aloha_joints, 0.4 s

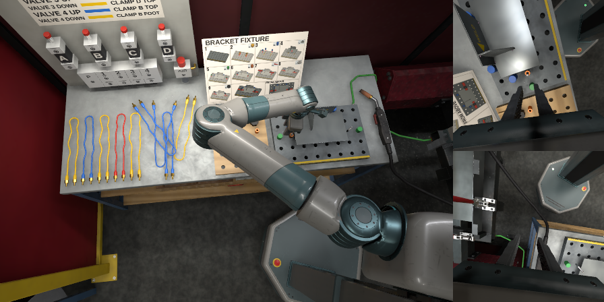R joints 83 43 -93 125 -99 87 -118, 486 -182 161, 0 0 -100, -34 94 0, 46. L joints 79 70 -101 125 -106 75 -24, 447 380 93, 0 1 -100, -99 -15 0, 30. Torso joints 790. Base. Camera -40 532 1199, 29 6 -96, 24 -97 2
[1.375, 1.226, -1.757, 2.180, -1.853, 1.311, -0.422, 0.23, 1.444, 0.757, -1.618, 2.177, -1.729, 1.514, -2.064, 0.36, 0.790, 0.000, 0.000, 0.000]

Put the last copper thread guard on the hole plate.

[1.378, 1.365, -1.759, 2.094, -1.806, 1.265, -1.018, 0.23, 1.444, 0.757, -1.618, 2.176, -1.729, 1.514, -2.064, 0.36, 0.790, 0.000, 0.000, 0.000]
